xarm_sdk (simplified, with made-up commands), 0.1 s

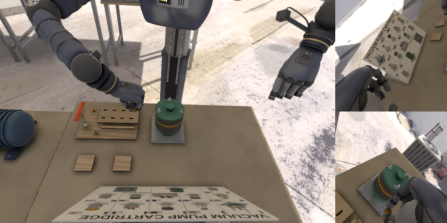R 460 -44 1008, -1 2 -100, -49 87 2, 1, tips 15 36 124, 16 58 125, 7 45 63, -10 41 57, -22 42 51. L 418 370 1150, 1 0 -100, -91 42 -1, 15, tips 17 -26 106, 17 -68 108, 7 -44 74, -10 -40 66, -21 -39 59. Base. Camera 865 143 1490, -65 -11 -75, -23 97 6
right.set_servo_cartesian([460.1, -44.0, 1007.6, 178.6, -0.1, -150.8])
right.set_gripper_position(8)
right.move_thumb(14.9, 35.6, 123.9)
right.move_index(15.8, 57.8, 125.3)
right.move_middle(6.8, 45.0, 62.9)
right.move_ring(-10.2, 41.4, 56.5)
right.move_little(-21.8, 41.5, 51.4)
left.set_servo_cartesian([418.2, 370.0, 1150.2, -179.5, 0.0, -115.0])
left.set_gripper_position(129)
left.move_thumb(17.4, -26.2, 106.1)
left.move_index(17.3, -67.7, 108.2)
left.move_middle(6.6, -43.7, 73.8)
left.move_ring(-10.1, -40.3, 66.2)
left.move_little(-21.1, -39.0, 59.4)
base.move(0.0, 0.0, 0.0)

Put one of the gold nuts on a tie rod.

right.set_servo_cartesian([443.8, -2.4, 1025.5, 178.6, -0.1, -138.8])
right.set_gripper_position(0)
right.move_thumb(16.8, 52.3, 117.8)
right.move_index(18.7, 41.3, 118.9)
right.move_middle(6.7, 45.0, 62.7)
right.move_ring(-10.1, 43.3, 55.6)
right.move_little(-21.2, 40.7, 51.9)
left.set_servo_cartesian([418.2, 370.5, 1149.7, -179.5, -0.1, -115.0])
left.set_gripper_position(134)
left.move_thumb(17.3, -25.5, 106.8)
left.move_index(17.3, -68.2, 108.1)
left.move_middle(6.6, -43.8, 73.7)
left.move_ring(-10.1, -39.5, 66.0)
left.move_little(-21.4, -39.4, 59.0)
base.move(0.1, 0.0, 0.0)
